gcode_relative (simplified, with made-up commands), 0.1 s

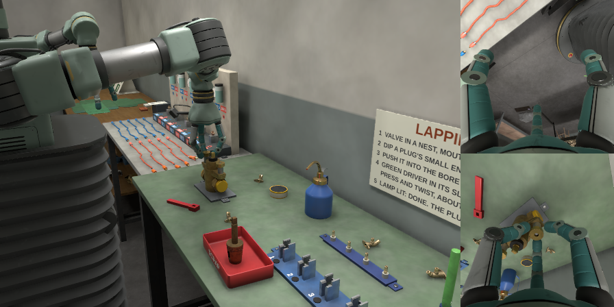R 498 46 106, 0 0 -100, 91 41 0, 28, tips 0 -22 147, 19 11 146, -19 11 146. L 248 409 221, 0 0 -100, 0 -100 0, 142, tips 0 82 147, 71 -41 147, -71 -41 147. Base. Camera 104 -958 468, 40 86 -32, 90 -43 -3

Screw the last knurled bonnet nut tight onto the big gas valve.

T1 G91 G1 X0.0 Y-0.1 Z-0.3 A0.0 B0.1 C-0.4 S22.6
T1 M100 (thumb) 0.0 4.1 0.0
T1 M100 (index) -3.1 -2.1 0.0
T1 M100 (middle) 3.1 -1.6 0.0
